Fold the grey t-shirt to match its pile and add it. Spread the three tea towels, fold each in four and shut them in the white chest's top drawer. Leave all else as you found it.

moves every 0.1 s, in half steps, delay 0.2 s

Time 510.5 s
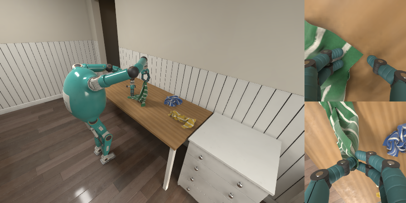C532 R489641579512599513591484539000t500494644i512507645m488507646e467590498 L442717635500600500503500600042t500530646i512471647m488471646e375625627

L500506500
hold
R500500500
hold
L500506500
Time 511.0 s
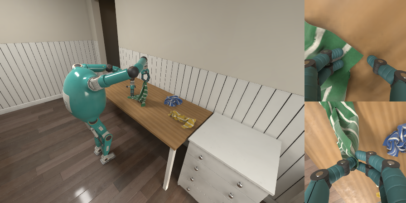C532 R489641579512599513591484539000t500494644i512507645m488507646e467590498 L442717635501600499503501600041t500530646i512471646m488472646e375625626

hold
Lm500500501
hold
Lm500499501
hold
Lt500498500i500502501m500502501
Lt500496499i500502500m500502500
Lt500498500
L500504503t500496499i500503499m500503499
L500504503t500498500i500502500m500502500
Lm500501500
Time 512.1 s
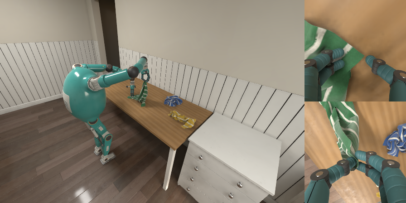C532 R489641579512599513591484539000t500494644i512507645m488507646e467590498 L442718635501600499503501600035t500526645i512473646m488474646e375626626

Lt500495499i500504500m500504500
Lt500499500i500500501m500500501
Lt500496499i500504500m500503500
L500506503t500502501i500500501m500500501
Lt500497500i500503500m500503500
L500506500t500501501m500502500
Lt500498500
Lt500493498i500506499m500506499
Lt500488496i500510498m500509498
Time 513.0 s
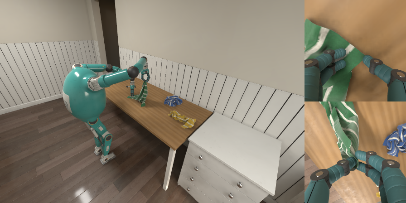C532 R489641579512599513591484539000t500494644i512507645m488507646e467590498 L442717635501600499503501600029t500522645i512477646m488476646e375626626

Lt500489496i500510497m500509498
L498504501t500492497i500508498m500508498
Lt500495499i500506499m500506499
L498504501t500496500m500505500
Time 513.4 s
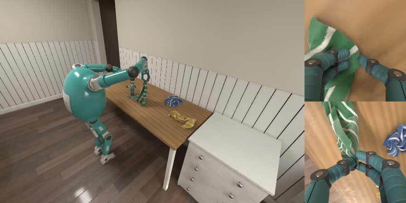C532 R489641579512599513591484539000t500494644i512507645m488507646e467590498 L442718635501600499503501600009t500511641i512486644m488484644e375626626

hold
L500504500t500500501i500500501m500501501
L500506500t500502502m500499501
Lt500504503i500498502m500498502
Lt500504502i500497502
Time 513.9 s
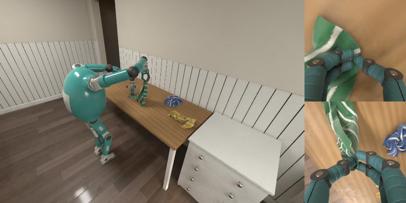C532 R489641579512599513591484539000t500494644i512507645m488507646e467590498 L442718635501600500503500600002t500508642i512490644m488489644e375626626

Lm500498502
Lt500503501m500497502
Lt500503502i500498502m500499502
Lt500499500i500499501m500499501
L500506500t500494498i500503500m500502500
Lt500490496i500505498m500505498
Li500505498
Lt500493497i500505498m500505499
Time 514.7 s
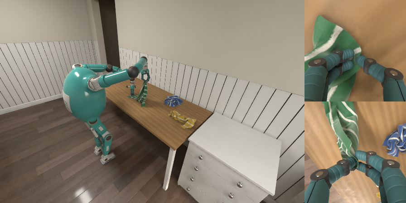C532 R489641579512599513591484539000t500494644i512507645m488507646e467590498 L442718635501600499503501600000t500507643i512492645m488490644e375626626

hold
Lm500503500
Li500505499
L499506498t500494498m500502500
Li500506499
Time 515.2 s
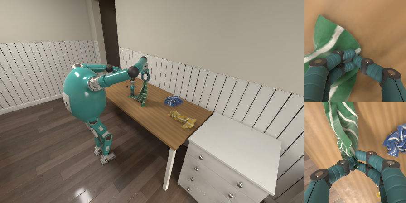C532 R489641579512599513591484539000t500494644i512507645m488507646e467590498 L442718635501600500503500600000t500505643i512492645m488495644e375626626

Lm500502499
Lt500493497i500507498m500503499
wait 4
L500494500
L497486500
L497472500
L497462500
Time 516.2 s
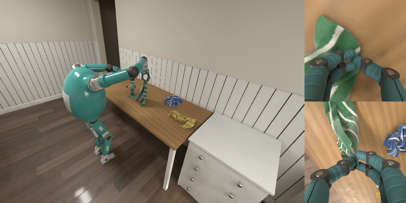C532 R489641579512599513591484539000t500494644i512507645m488507646e467590498 L442717635500600500503500600000t500505643i512492645m488496643e375626626

L496456498
L494456499
L493458500
L488460501
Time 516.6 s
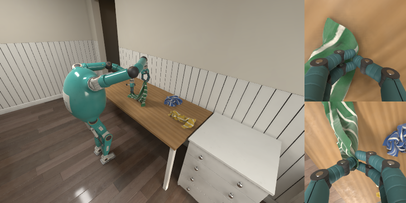C532 R489641579512599513591484539000t500494644i512507645m488507646e467590498 L441708635501600500503500600000t500505643i512492645m488496643e374616629

L486460500
L485460503t500493497
L487470502
L491482501
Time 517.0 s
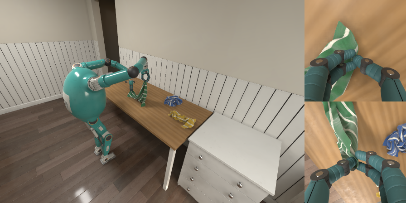C532 R489641579512599513591484539000t500494644i512507645m488507646e467590498 L438699636501600500503500600000t500505643i512492645m488496643e370607632

L496492501i500508497m500503499
Lt500493496
hold
hold
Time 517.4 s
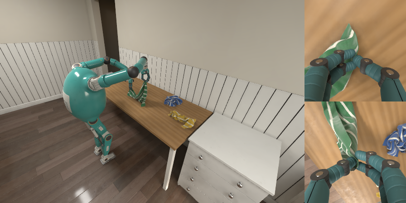C532 R489641579512599513591484539000t500494644i512507645m488507646e467590498 L437696636500600500503500600000t500504643i512492645m488496644e369605633

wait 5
R501492502 L496490505
R501486502502500499500 L493478510502502499500
R502482503 L489464515
R503482505502500499500 L487458519503502498500
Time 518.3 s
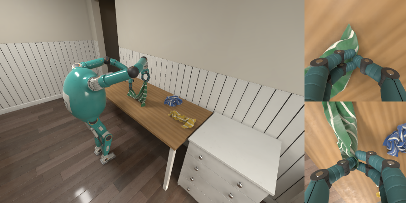C532 R489640579512598513591484539000t500494644i512507645m488507646e467590498 L436695636500600500503500600000t500505643i512492645m488496644e368603633

R503482508502500499500 L486454522503502498500
R506480508503500498500 L485452523503502498500
R507478510 L485450523
R505478511500500497500 L486448525502502499500
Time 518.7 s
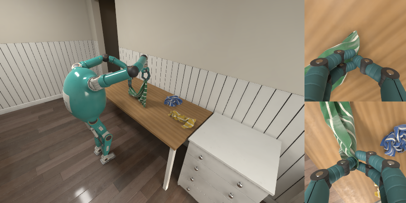C532 R490636580513598514590483539000t500494644i512507645m488507646e466589499 L434686641502600502505498600000t500505643i512492645m488496644e363595636

R505480511500500497500 L484450526503502498500
R504482512 L485450528503502498500
R505480511502500499500 L485452528503502498500
R505480511503500498500 L487452526503502498500
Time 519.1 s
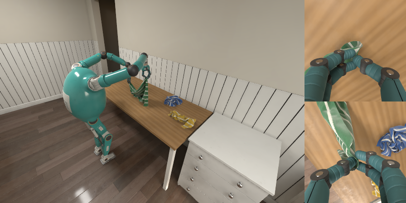C532 R492631583514598515590481539000t500494644i512507645m488507646e466588502 L430674646504600504506495600000t500504643i512492645m488496644e357588638

R506480513 L487450526503502498500
R505482514500500497500 L487452526503504498500
R505482514500500497500 L486452529
R503482515503500498500 L486452529503502498500
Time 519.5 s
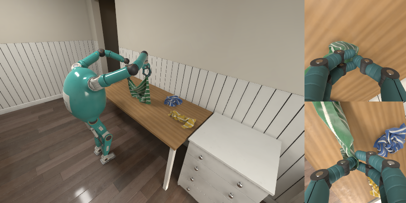C532 R493627585515597517590479538000t500494644i512507645m488507646e465586505 L427664652506600506508493599000t500504643i512492645m488496644e352583640

R506482515 L486452529503502498500
R506482515500500497500 L486454529503502498500e482478498
R506482515500500497500 L488454531503502498500
R504482517 L486452529503502498500
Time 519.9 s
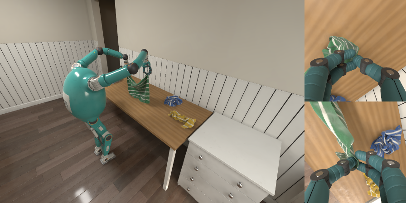C532 R494623589517597518590477538000t500494644i512507645m488507646e465585508 L425653659508599508509491599000t500504643i512492645m488496644e347579641

R506482515503500498500 L486454532503502498500
R506482518 L488454531505502497500
R506482518503500498500 L488454531507502495500
R506484518 L489454533507502495500
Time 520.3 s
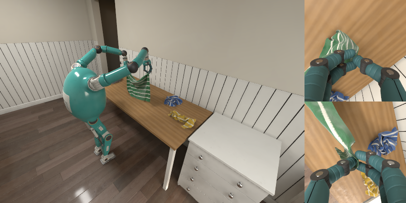C532 R495619592519596519589475538000t500494644i512507645m488507646e464584512 L422643666510599511511488599000t500504643i512492645m488496644e343575641

R505484521502500496500 L489456533505500497500
R505484524 L490454534505500497500
R505482524502500499500 L490456534507502495500
R505484524503500498500e489488523 L490456534507502495500
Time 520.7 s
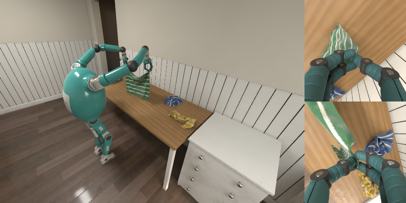C532 R496616596520596521589473537000t500494644i512507645m488507646e463583516 L420635672513598514511484598000t500504643i512492645m488496644e340574641

R503484525 L489456537505502497500
R504484527502500496500 L489456537504502495500
R505486528 L492458537505502494500
R504486529502500499500 L492458537507502495500
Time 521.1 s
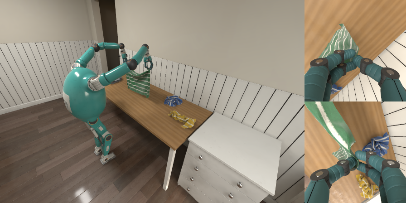C532 R497612602522595522588471537000t500494644i512507645m488507646e460581523 L418623680517597518512480597000t500504643i512492645m488496644e338572642

R502484528503500498500 L492458537507502495500
R502484528 L492458537507502495500
R504486527 L493462535505500497500
R503490525502500499500 L493468532503500498500
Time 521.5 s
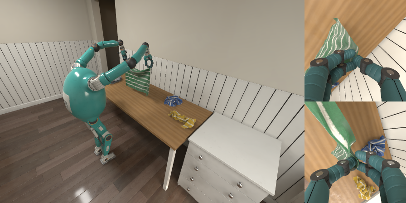C532 R498609608523594524588470537000t500494644i512507645m488507646e458581529 L416615688521595521513476596000t500504643i512492645m488496644e338572642

R502492520 L496478525503500498500
R502492513500500497500 L497482517503502498500
R499496506500500497500 L499488508
hold
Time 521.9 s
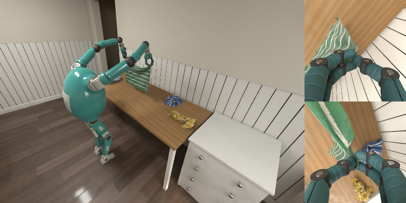C532 R498606613524594525588469536000t500494644i512507645m488507646e454580537 L415608695523594524512473595000t500504643i512492645m488496644e341574641

R502500499
hold
hold
hold
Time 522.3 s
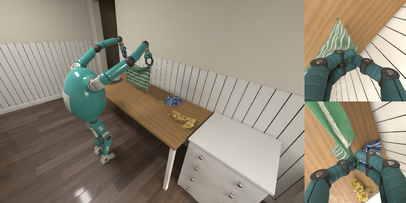C532 R499606614525594525587468536000t500494644i512507645m488507646e454580537 L415607696524594524513472595000t500504643i512492645m488496644e342574641

hold
R500500500 L501500502
hold
hold
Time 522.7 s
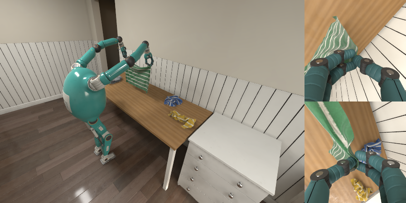C532 R498606614525594525587468536000t500494644i512507645m488507646e454580537 L415607696524594524513472595000t500504643i512492645m488496644e342574641

hold
L500500500
E499500
E489503
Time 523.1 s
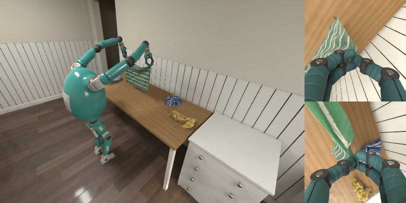C532 R498606614525594525587468536000t500494644i512507645m488507646e454580537 L415607696524594524513472595000t500504643i512492645m488496644e342574641

E473507
E465509
E472507
hold
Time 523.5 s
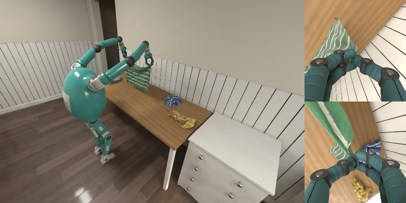C532 R498606614525594525587468536000t500494644i512507645m488507646e454580537 L415607696524594524513472595000t500504643i512492645m488496644e342574641

hold
hold
hold
hold
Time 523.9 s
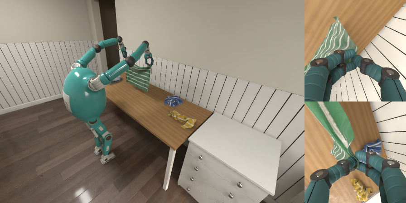C532 R498606614525594525587468536000t500494644i512507645m488507646e454580537 L415607696524594524513472595000t500504643i512492645m488496644e342574641

hold
hold
hold
hold
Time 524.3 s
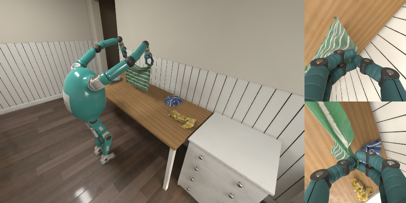C532 R498606614525594525587468536000t500494644i512507645m488507646e454580537 L415607696524594524513472595000t500504643i512492645m488496644e342574641

hold
hold
hold
hold
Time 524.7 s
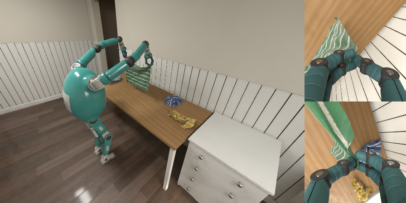C532 R498606614525594525587468536000t500494644i512507645m488507646e454580537 L415607696524594524513472595000t500504643i512492645m488496644e342574641

R510504507501498499500 L504504510501500499500
R519510515 L511508520504502499500
R526518519502496496500 L516514529506502497500
R532522522504494493500 L519518532507502496500
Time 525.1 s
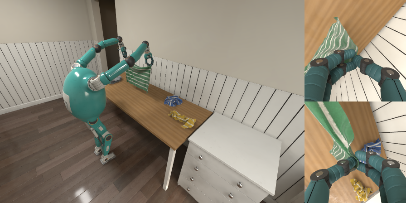C532 R499606614525594525587467537000t500494644i512507645m488507646e454581537 L415607697524594525513471595000t500504643i512492645m488496644e343575641

R532526519504494493500 L517524530507504496500
R526532519504494493500 L516530526507504496500
R522536518502494493500 L513534523507504496500
R519542512500494494500 L512538519504504499500
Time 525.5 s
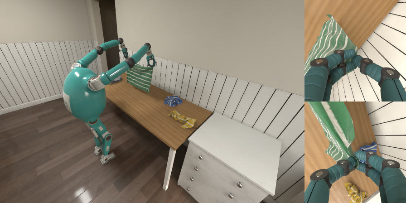C532 R506612619527592529584463539000t500494644i512507646m488507646e454586543 L419612704527592529515466593000t500504643i512492645m488496644e348581642

R515546510500494497500 L509546516503504500500
R513550507500494497500 L508552512
R507550504499494499500 L504548507501504501500
R500546500497496500500e513512485 L500546503t500493497
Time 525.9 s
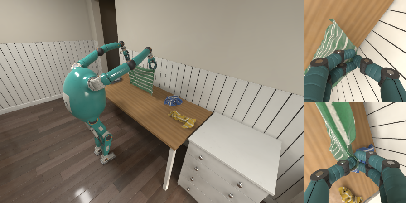C532 R510621622529591530581460543000t500494644i512507646m488507646e457591542 L422621707529591531517464591000t500504643i512492645m488497643e347585645

R495542494497494500500 L495542494500504503500
R486538485496494498500 L488540487500504503500
R479538478496494498500 L482536478500506503500e460478510
R475538474496494501500 L474536472498506504500
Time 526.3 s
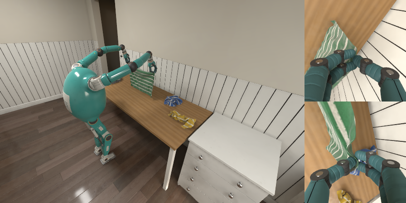C532 R510630622529591530579460547000t500494644i512507646m488507646e459593539 L422630708529591530520464591000t500504643i512492645m488497643e344586647

R471538469496494501500 L471536469498504504500
R468536469496492501500 L470534468500504503500
R470536468496492501500 L468534469500504503500
R470534468496494501500 L470534468497504503500
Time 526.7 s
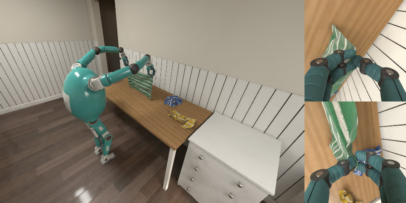C532 R504639616527592528576461552000t500494644i512507646m488507646e465594527 L416639701527592529525464590000t500504643i512492645m488497643e332580650

R471534469497494500500 L473536471497504503500
R472534474497494500500 L472534474500504503500
R475534474497496500500e505500470 L474532472500504503500i500509497
R474532472497496500500 L474532472500504503500
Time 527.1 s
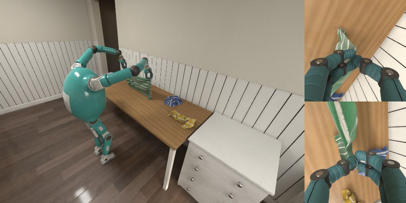C532 R498646610526592528574462556000t500494644i512507646m488507646e467595520 L410646695526592527528466590000t500504643i512492645m488497643e327578651

R472530474497494500500 L474532472t500492496
R471534472 L472534474499502501500
R474532472497496500500 L474532472497504503500
R474532472497494500500 L473530471498504504500e476508509
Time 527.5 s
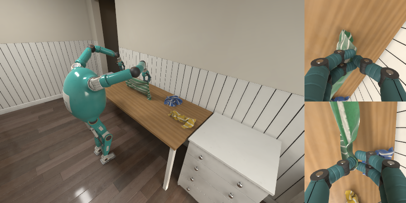C532 R492654603525593527571463560000t500494644i512507646m488507646e469596512 L403654689526593527530466589000t500504643i512492646m488497643e320576651

R473530471497494500500 L473532471
R471532472497496500500 L471532472500502503500
R471532472497496500500 L471532472500504503500e477508508
R473532471497494500500 L472532474e473516512
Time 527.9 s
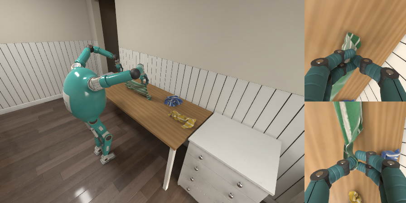C532 R486661597525593526569464563000t500494644i512507646m488507646e470598506 L397661682524594526533467588000t500504643i512492646m488497643e315577652

R473532471497494503500 L474534472499502501500
R474530472497496500500 L474530472499504501500
R474534472497496500500 L473534471500504503500e480512508
R472532474497494500500 L472534474e478520512
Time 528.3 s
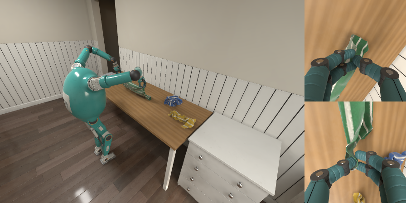C532 R480668591524594525566466566000t500494644i512507646m488507646e470599501 L392668676524594525536468588000t500504643i512492646m488497643e310580654

R472532474497494500500 L472534474500502503500e483518511
R474534472497496500500e500502486 L474532472500504503500e489510505
R474534472496496501500 L475532474499504501500
R475530474499494501500 L475532474499504501500
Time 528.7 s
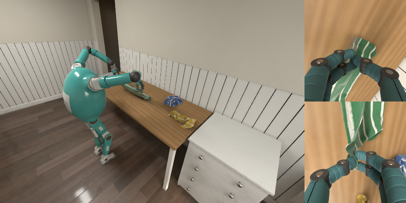C532 R474674585523594524564466569000t500494644i512507646m488507646e470601499 L386674671523594524538468587000t500504643i512492646m488497643e307583656

R474536472497494500500 L472536474498502504500
R472534474497496500500 L472536474498502504500
R474534475496496501500 L474536475500504503500e486526511
R475534474497494500500 L475534474
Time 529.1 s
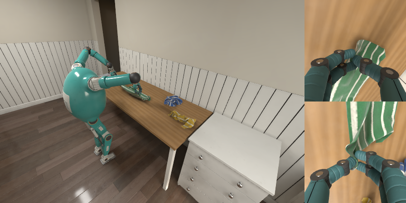C532 R469682579522595523561468572000t500494644i512507646m488507646e470602496 L381681665522595523541469586000t500504643i512492646m488497643e305584657

R474534472497494500500 L472534474499502501500
R474534472497496500500 L474534472497504503500
R474534472497496500500 L475534474500504503500
R472532474499494501500 L475534474500504503500
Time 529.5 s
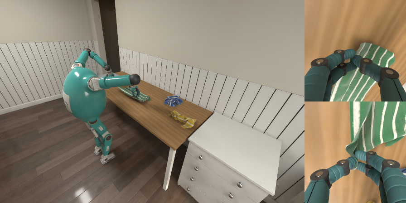C532 R462690573521595522558470575000t500494644i512507645m488507646e471606493 L374690659521595522543471585000t500504643i512492646m488497643e303590659

R472532474497494503500 L473534471
R474532472497494500500 L471532472500504503500
R472532474497494500500 L472532474500504503500
R473532471497494500500 L474534472500504503500e504516507
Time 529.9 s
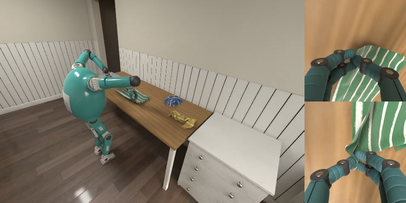C532 R456697567519596521555472578000t500494644i512507646m488507646e471609492 L368697652520596521546472584000t500504643i512492646m488497643e302594661

R473532471497494500500e503512500 L474532472500504503500e504516507
R473532471497494500500 L473532471500506503500e501520507
R472530474497494500500 L471532472
R472530474497494500500 L472532474499504501500
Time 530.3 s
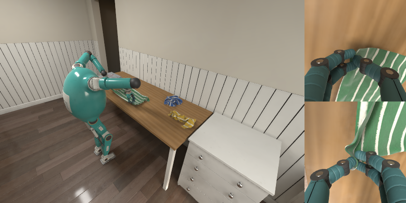C532 R451703561519596520552473581000t500494644i512507646m488507646e472611491 L363703647519596520549473583000t500504643i512492646m488497643e303597662

R475530474497494500500 L474530475498504504500
R479524478497494500500 L478524477500504503500e487534507
R485518484 L484518483e486532505
R486514488 L488514490500502500500
